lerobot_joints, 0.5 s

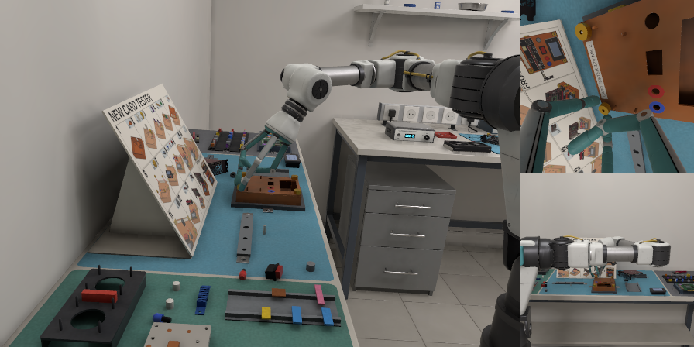R joints 94 102 -93 121 -99 55 74, 478 -418 47, 53 8 -84, -54 80 -26, 40, tips 0 -19 200, -36 -20 140, -16 10 199. Torso joints 288. Base. Camera 647 548 398, -20 -93 -31, -98 19 6
{"j1.pos": 94.4, "j2.pos": 101.9, "j3.pos": -93.0, "j4.pos": 121.2, "j5.pos": -99.3, "j6.pos": 54.8, "j7.pos": 74.0, "grip.pos": 23, "thumb_x.pos": 0.0, "thumb_y.pos": -19.4, "thumb_z.pos": 199.6, "index_x.pos": -35.8, "index_y.pos": -20.4, "index_z.pos": 140.0, "middle_x.pos": -16.4, "middle_y.pos": 9.9, "middle_z.pos": 199.5, "t1.pos": 288.4, "forward.pos": 0.0, "left.pos": 0.0, "turn_left.pos": 0.0}

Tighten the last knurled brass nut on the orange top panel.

{"j1.pos": 95.2, "j2.pos": 103.1, "j3.pos": -90.6, "j4.pos": 122.0, "j5.pos": -97.2, "j6.pos": 57.6, "j7.pos": 73.1, "grip.pos": 23, "thumb_x.pos": 0.0, "thumb_y.pos": -19.1, "thumb_z.pos": 199.2, "index_x.pos": -35.7, "index_y.pos": -20.4, "index_z.pos": 140.0, "middle_x.pos": -16.4, "middle_y.pos": 10.0, "middle_z.pos": 200.4, "t1.pos": 288.4, "forward.pos": 0.0, "left.pos": 0.0, "turn_left.pos": 0.0}
